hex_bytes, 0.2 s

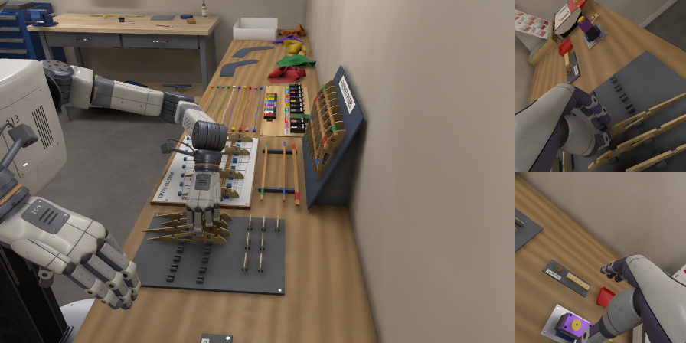R -218 383 327, 0 100 -1, 100 0 -7, 96, tips 15 -12 123, 21 106 124, 4 106 125, -13 107 122, -28 104 102. L -135 594 677, 0 100 -5, 7 5 100, 10, tips 15 -34 124, 24 -59 126, 6 -60 125, -10 -40 66, -21 -39 59. Base. Camera 646, 0 54 84, 100 -1 0

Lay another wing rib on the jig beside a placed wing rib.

8008008008008008000008008008008008008008008008008008008008008008007FF806871800800800E63800800800800800800800800800800800800800800800800800800
